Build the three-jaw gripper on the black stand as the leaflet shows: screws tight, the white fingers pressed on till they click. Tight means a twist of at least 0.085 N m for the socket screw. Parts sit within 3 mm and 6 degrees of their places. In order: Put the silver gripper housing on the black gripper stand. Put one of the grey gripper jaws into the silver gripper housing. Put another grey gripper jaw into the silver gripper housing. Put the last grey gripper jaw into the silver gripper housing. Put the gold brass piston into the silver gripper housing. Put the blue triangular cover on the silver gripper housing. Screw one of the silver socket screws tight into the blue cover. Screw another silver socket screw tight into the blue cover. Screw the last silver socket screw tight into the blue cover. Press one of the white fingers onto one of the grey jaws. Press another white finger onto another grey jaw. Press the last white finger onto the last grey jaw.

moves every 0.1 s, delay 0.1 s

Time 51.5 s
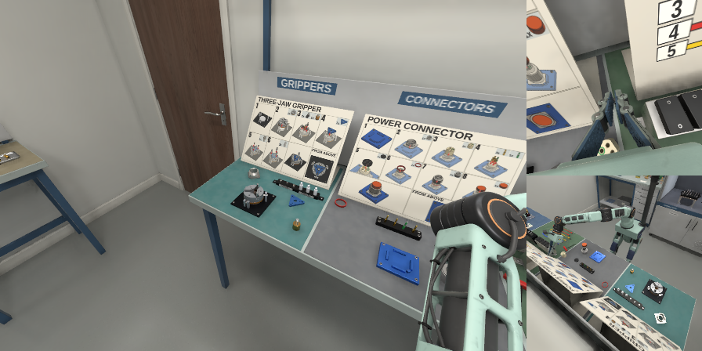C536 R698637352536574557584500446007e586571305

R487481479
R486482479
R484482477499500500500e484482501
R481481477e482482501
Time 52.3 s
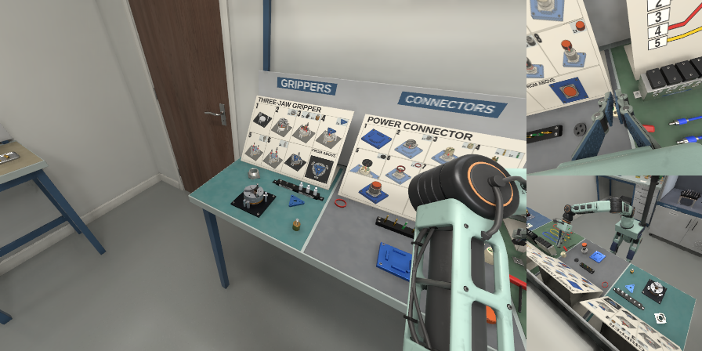C536 R678622337537573557584500446007e569553306

R449498516499498500500e453488504
R448500519e453490502
R448500520e453491499
R448501520500499501500e454492496
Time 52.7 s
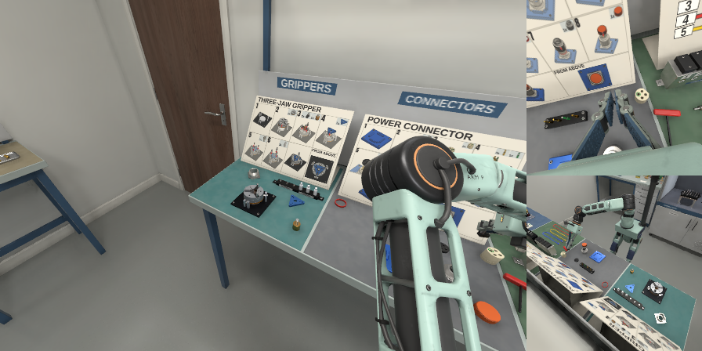C536 R655621344536574557585499448007e548547307

R448500520500498501500e455493494
R448500520e454495492
R448501520500498500500e455497489
R447501521e455498487
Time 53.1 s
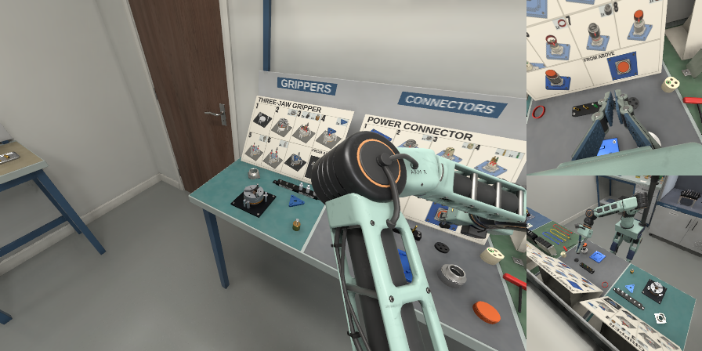C536 R632622352534574558586500449007e527544305

R448501520500499501500e458499486
R448501520500498501500e459501484
R448501520e461502482
R447501520e461503481
